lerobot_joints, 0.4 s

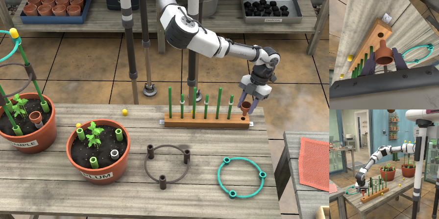R joints -24 83 -116 88 71 -86 152, 524 431 109, 36 -23 -91, 56 83 1, 40. Torso joints 668. Base. Camera 1510 331 1218, -63 -15 -76, -20 98 -3
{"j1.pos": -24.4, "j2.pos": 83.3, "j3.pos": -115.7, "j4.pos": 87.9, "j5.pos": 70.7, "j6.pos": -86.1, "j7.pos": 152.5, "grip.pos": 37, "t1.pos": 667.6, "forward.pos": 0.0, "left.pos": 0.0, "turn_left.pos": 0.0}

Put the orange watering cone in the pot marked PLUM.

{"j1.pos": -22.8, "j2.pos": 85.4, "j3.pos": -112.5, "j4.pos": 80.1, "j5.pos": 73.9, "j6.pos": -87.3, "j7.pos": 145.9, "grip.pos": 31, "t1.pos": 673.0, "forward.pos": 0.0, "left.pos": 0.0, "turn_left.pos": 0.0}
